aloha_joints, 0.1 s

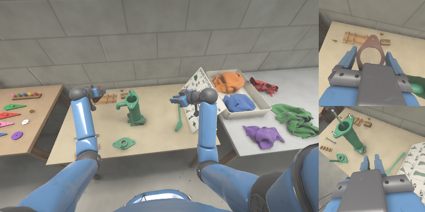R joints 7 15 119 35 -95 -33, 587 -146 309, 57 51 -64, 67 -74 0, 19. L joints 13 30 86 10 -68 -12, 750 327 260, 75 0 -66, 0 -100 0, 86. Torso joints 655. Base. Camera 106 -9 856, 63 -7 -78, -11 -99 0
[0.220, 0.519, 1.499, 0.180, -1.182, -0.214, 0.91, 0.117, 0.262, 2.079, 0.615, -1.658, -0.574, 0.20, 0.655, 0.000, 0.000, 0.000]

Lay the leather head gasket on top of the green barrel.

[0.135, 0.502, 1.665, 0.108, -1.322, -0.116, 0.88, 0.117, 0.262, 2.080, 0.615, -1.658, -0.574, 0.20, 0.655, 0.000, 0.000, 0.000]
